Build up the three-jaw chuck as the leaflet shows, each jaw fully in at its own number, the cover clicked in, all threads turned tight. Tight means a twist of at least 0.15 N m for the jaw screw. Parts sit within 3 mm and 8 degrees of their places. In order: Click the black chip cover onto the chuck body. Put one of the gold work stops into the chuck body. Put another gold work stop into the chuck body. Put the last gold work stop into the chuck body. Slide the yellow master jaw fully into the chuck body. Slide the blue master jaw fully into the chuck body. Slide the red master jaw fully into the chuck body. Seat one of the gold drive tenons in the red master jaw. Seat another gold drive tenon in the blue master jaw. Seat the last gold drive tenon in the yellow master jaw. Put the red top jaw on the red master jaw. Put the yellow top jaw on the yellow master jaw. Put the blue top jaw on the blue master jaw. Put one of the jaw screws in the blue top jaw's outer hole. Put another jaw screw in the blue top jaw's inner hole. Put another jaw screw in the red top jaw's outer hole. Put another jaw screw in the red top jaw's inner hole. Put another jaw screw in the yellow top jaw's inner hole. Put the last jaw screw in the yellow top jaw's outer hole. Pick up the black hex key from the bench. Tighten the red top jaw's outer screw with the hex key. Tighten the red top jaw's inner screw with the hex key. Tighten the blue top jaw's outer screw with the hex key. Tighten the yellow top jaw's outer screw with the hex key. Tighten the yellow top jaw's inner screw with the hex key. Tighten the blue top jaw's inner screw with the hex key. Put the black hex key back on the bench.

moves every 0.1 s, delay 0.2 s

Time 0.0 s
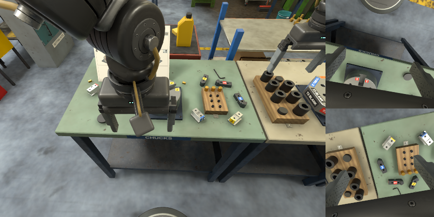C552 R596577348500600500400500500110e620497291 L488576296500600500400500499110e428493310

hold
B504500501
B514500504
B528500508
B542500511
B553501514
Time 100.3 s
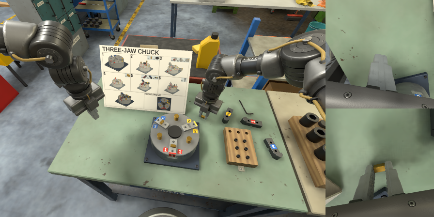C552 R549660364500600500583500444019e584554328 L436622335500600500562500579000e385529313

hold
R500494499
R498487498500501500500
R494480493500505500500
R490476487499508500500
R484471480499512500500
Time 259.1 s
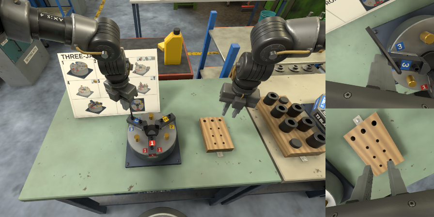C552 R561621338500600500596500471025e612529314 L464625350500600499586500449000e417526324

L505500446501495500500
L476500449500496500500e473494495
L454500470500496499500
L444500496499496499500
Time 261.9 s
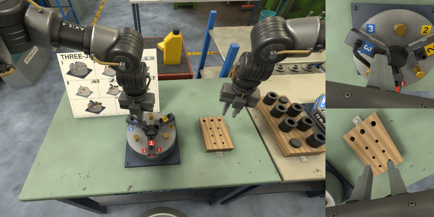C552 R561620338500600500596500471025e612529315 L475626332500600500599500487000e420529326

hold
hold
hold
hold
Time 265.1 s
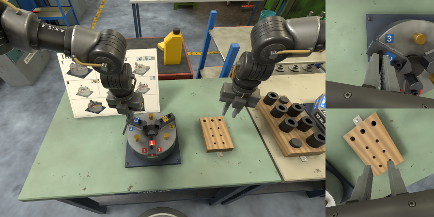C552 R561620338500600500596500471025e612529315 L468627339501600507599500485005e413530325

L500502500496537502500
L500502500496540502500
L500502500498541501500e506492499
L500502501498541501500
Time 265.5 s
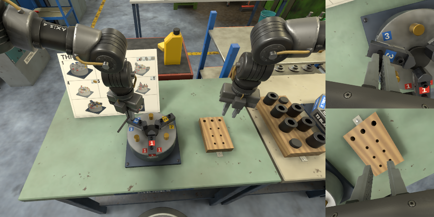C552 R561621338500600500596500471025e612530315 L468627339500600502587501451005e415529325

L500502500499541501500
L500502500499542501500
L500502500500542500500
L501502500499540500500
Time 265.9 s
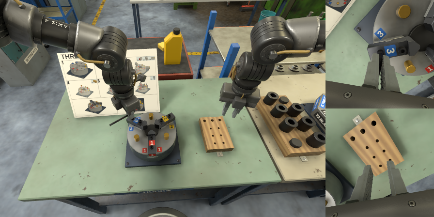C552 R561620338500600500596500471025e612529315 L467627340500600501549501413005e417526324

L501502500499529500500
hold
hold
hold
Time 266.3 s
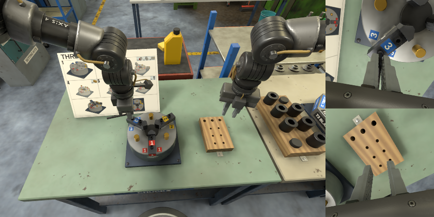C552 R561620338500600500596500471025e612529315 L467627340500600501509501400007e417524324

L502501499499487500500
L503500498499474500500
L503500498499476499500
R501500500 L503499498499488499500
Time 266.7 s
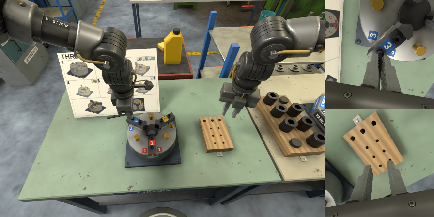C552 R561620338500600500596500471025e612529315 L467627340500600501518501402006e417525324

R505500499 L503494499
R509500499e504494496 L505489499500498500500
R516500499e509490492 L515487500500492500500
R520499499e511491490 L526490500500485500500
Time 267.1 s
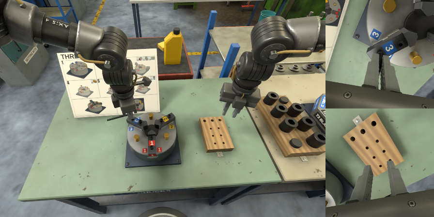C552 R562620338500600500596500471025e613529314 L468626339500600500533500406006e417525324

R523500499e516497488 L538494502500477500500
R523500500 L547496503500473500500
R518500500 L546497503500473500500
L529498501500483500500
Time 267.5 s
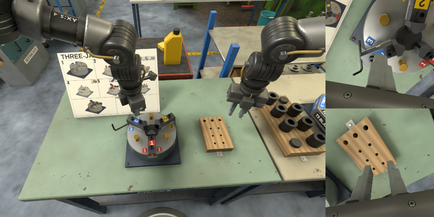C552 R569620338500600500596500471025e618527310 L478622340500600500553500415000e428525326

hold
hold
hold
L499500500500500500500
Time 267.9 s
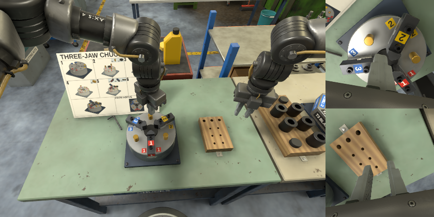C552 R572620338500600500596500471025e619527308 L488621340500600500569500428000e434526326

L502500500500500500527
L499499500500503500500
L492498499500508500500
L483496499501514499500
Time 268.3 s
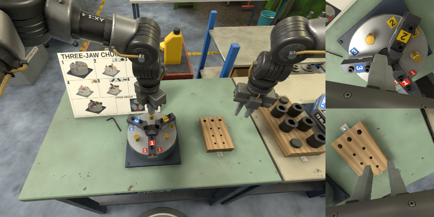C552 R572620338500600500596500471025e620527308 L488621340500600500569500427002e434526326

L477494499501519499500
L471492500501526498500
L466491499501531498500
L466492499501531498500
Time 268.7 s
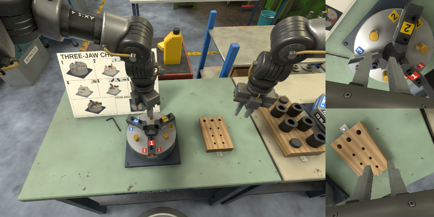C552 R572620338500600500596500471025e620527308 L482620340501600501553500415027e426523325

L470493499500527498500
L477494499500522498500
L482496499500516499500
L490497499500510500500
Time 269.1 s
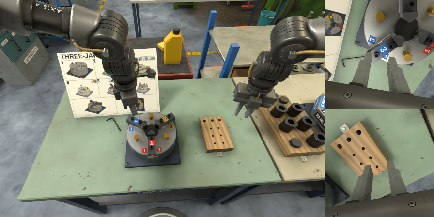C552 R572620338500600500596500471025e620527309 L470617340504600501516500401027e413519322

L496499500
L500499500500501500500
L500500500
hold
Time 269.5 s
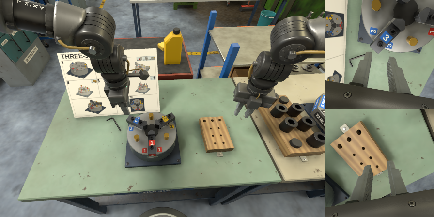C552 R572620338500600500596500471025e620527309 L466616340505600500504500400027e411519321

L498500500500499500500
L492501499500497500500
L484502498500494501500
L475504497500490501500e482499494
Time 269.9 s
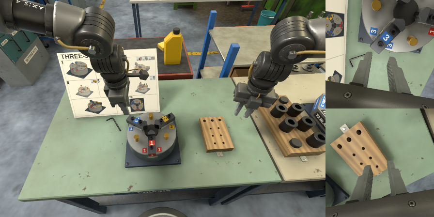C552 R572620338500600500596500471025e620527309 L466616340505600500505500400027e410519321

L466505497500486502500
L457506496499483502500
L452506495499481502500
L455506496499482502500
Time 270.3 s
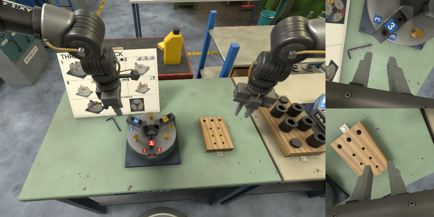C552 R572620338500600500596500471025e620527308 L455618339503600501519500402027e401519318

L463505496500485502500
L472504497500489502500
L481503498500492501500
hold
